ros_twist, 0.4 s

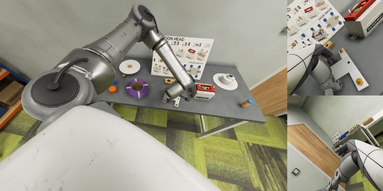R 378 -479 326, 94 30 -17, 31 -95 6, 104, tips 9 -10 133, 25 112 135, 7 113 135, -11 113 131. L 546 115 16, 2 1 -100, -97 -26 -2, 66, tips 12 -10 134, 26 -92 135, 7 -92 135, -11 -43 71. Base. Head 38 57. Camera 110 42 614, 43 34 -84, 62 -79 0

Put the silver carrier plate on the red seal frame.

right_twist: {linear: {x: 0.000, y: 0.000, z: 0.000}, angular: {x: 0.00, y: 0.00, z: 0.00}}
right_gripper: {position: 0.104}
right_thumb: {thumb_x: 0.000, thumb_y: 0.000, thumb_z: 0.000}
right_index: {index_x: 0.000, index_y: 0.000, index_z: 0.000}
right_middle: {middle_x: 0.000, middle_y: 0.000, middle_z: 0.000}
right_ring: {ring_x: 0.000, ring_y: 0.000, ring_z: 0.000}
left_twist: {linear: {x: 0.000, y: 0.000, z: -0.001}, angular: {x: 0.00, y: 0.00, z: 0.00}}
left_gripper: {position: 0.058}
left_thumb: {thumb_x: 0.002, thumb_y: -0.011, thumb_z: 0.000}
left_index: {index_x: 0.000, index_y: 0.014, index_z: 0.000}
left_middle: {middle_x: -0.001, middle_y: 0.010, middle_z: 0.000}
left_ring: {ring_x: 0.000, ring_y: 0.000, ring_z: 0.000}
cmd_vel: {linear: {x: 0.000, y: 0.000}, angular: {z: 0.000}}
head: {pan: 0.00, tilt: 0.00}
